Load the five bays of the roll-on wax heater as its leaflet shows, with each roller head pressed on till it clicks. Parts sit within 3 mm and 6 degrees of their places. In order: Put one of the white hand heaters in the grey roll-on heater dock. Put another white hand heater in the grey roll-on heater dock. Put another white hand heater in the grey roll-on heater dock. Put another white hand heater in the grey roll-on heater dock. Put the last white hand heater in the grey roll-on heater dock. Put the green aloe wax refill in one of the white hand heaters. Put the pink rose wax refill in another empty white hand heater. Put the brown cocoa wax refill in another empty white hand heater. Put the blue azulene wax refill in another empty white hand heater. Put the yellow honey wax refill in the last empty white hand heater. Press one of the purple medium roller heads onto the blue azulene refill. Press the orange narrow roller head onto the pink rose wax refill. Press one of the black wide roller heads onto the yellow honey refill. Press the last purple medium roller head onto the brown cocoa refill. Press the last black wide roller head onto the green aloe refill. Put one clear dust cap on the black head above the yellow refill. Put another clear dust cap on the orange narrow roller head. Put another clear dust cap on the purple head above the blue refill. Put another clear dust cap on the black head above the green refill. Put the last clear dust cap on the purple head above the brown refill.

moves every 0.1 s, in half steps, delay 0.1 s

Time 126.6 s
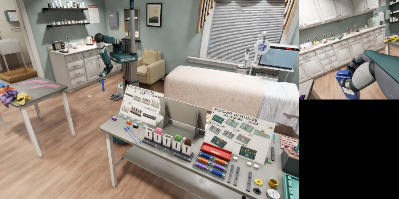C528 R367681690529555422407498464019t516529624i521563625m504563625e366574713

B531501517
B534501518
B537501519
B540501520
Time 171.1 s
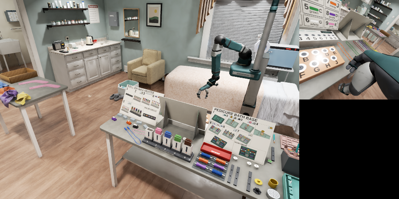C528 R636704646500597476400501504045t515517624i521577626m504577625e660566658

B460500500
B464500500
B468500499
B472500499
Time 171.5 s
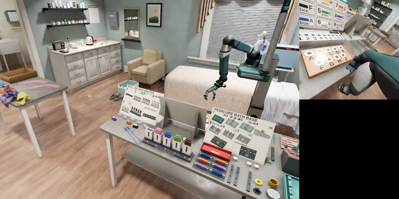C528 R651704638500597476400501504045t515517624i521577626m504577625e673566650

B476500500
B480500500
B483500500
B488500500
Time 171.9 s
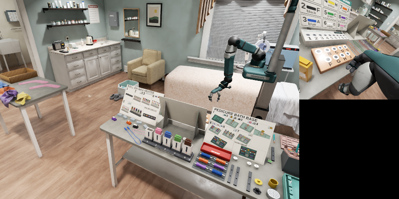C528 R659704633500597476400501504045t515517624i521577626m504577625e681566645

B492500500
hold
hold
hold
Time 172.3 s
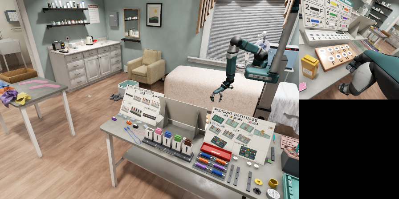C528 R661704631500597476400501504045t515517624i521577626m504577625e683566644

R499488496
R498478488498498500500
R496474464494498501500
R493478438490496502500
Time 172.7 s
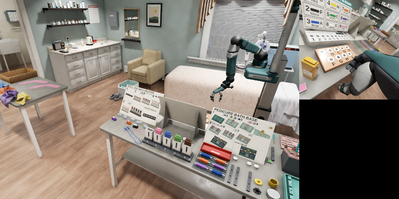C528 R661702630499597475400500504045t515517624i521577626m504577625e685563643

R491486418488494502500
R494496408488492500500
R498508411488492500500
R502516420488494500500
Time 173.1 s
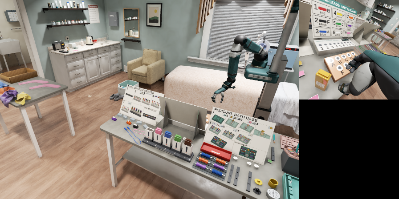C528 R659699613500594467400500499045t515517624i521577626m504577625e688563633

R505522446
R503524473496498499500
R503516491498500500500
R502506498
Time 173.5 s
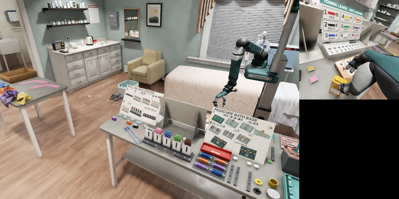C528 R660704603502593463400501497045t515517624i521577626m504577625e688568628

hold
hold
hold
R500512498t500503500i500496499m500496500
R501524496500498500500t501505500m500499500
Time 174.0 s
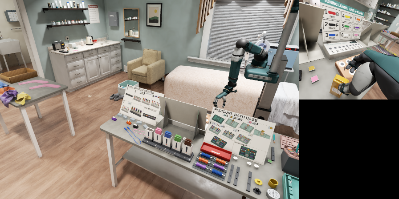C528 R660704603501593462400500497045t515517624i521577626m504577625e688569627

R501536492t500503500i500497500m500497500
R501540492502496500500t500504500i500498500m500499500
R501538494i500497500m500496500
R501530496500498502500t500510500i500489500m500488500
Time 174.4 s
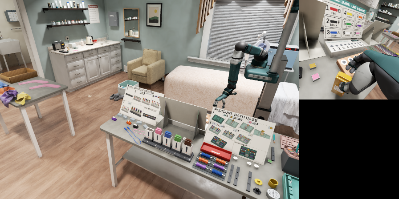C528 R660712601502593463400500495037t515522624i521573625m504574625e686577625

R502516498t500510500
Rt500510500i500490500m500489500
Rt500503499i500498499m500500499
Rt501510496i499495497m500499498
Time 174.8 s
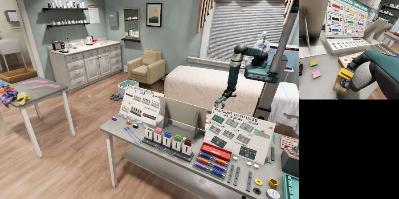C528 R660715601502593463400500494021t515528625i521564626m504564626e686579624

R500502500t502517494i499492496m500497497
hold
R500496500i500489498m500494499
R501484494500498500500i500489497
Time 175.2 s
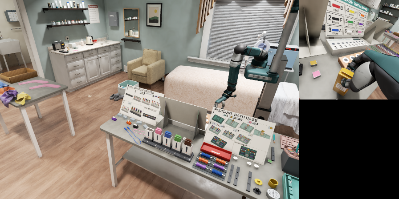C528 R660715601502593463400500494019t515530623i521564625m504565625e686579624

R501470486502496500500
R501460473502494500500t501515496m501495498
R501462463500492500500
R501496473500494500500
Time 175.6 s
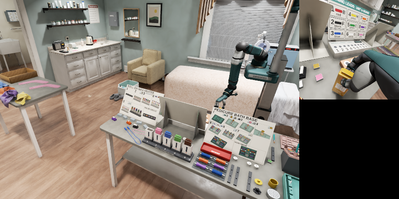C528 R660708596504593463401500490019t515530624i521563625m504564625e689572623

R500532488
R502542498
R500530500
hold
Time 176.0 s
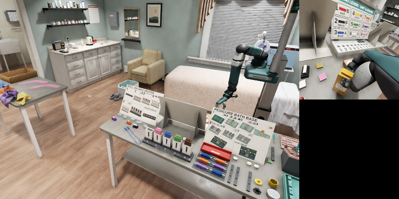C528 R660715594504593464401500489019t515530624i521563625m505564625e688579621

hold
R502500502
hold
hold
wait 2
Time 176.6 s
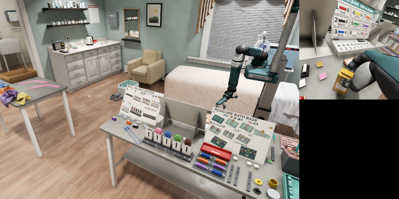C528 R661715594504593463401500489019t515530624i521563625m505564625e688579621

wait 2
R502502500t501508498i500495499m500497499
Rt499500500i500499500m500499500
Rt500498500i500502500m500502500
Rt500496500i500504500m500504500
Rt500493500i500508500m500508500
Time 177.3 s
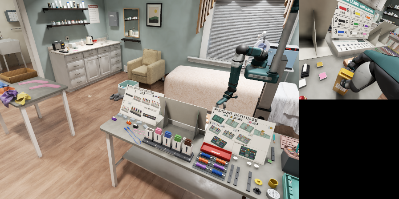C528 R661715594504593463401500489024t515527624i522566625m505566625e688579621

Ri500508500m500507500
Ri500504500
hold
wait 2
R500488500
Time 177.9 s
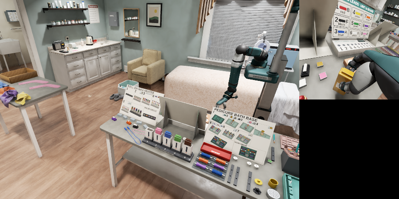C528 R661715594504593463401500489037t515521624i522572625m505573625e688579621

R500476502t500495500i500505500m500504500
R498460502
R498450502
R499456508502500500500
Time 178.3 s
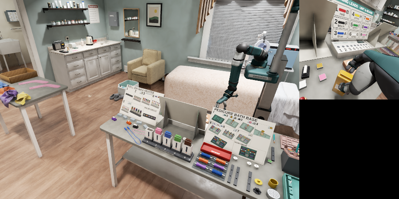C528 R661709595504593463401500489044t515517624i522576625m504577625e690572622

R500470510
R499486508
hold
hold
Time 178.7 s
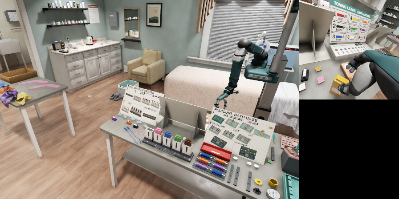C528 R661704596504593464401500489046t515516624i522577625m504577625e691568624

hold
hold
R500512498t501504500i499496500m500496500
R501524496500498500500t501506500i499498500m500498500
R501536494t500503500i500497500m500497500
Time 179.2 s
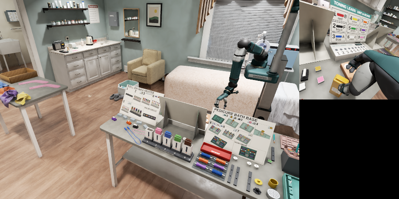C528 R661706596504593464401500489042t515518624i521575625m504575625e690571623

R501540492500498500500t500504500i500498500
R501538494502498500500i500496500m500495500
R501530496t500510500i500489500m500488500
R502518498500498500500t500510500i500489500m500488500
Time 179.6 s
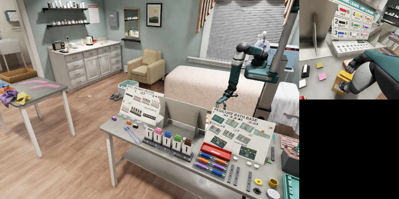C528 R661713594505594465401500487034t515523624i521572625m505571625e688578621

Rt500510500i500490500m500493500
Rt500497500i500498500m499500500
R500500502500500500500t500505498i500497499m500498499
Rt501513496i500493497m500495498
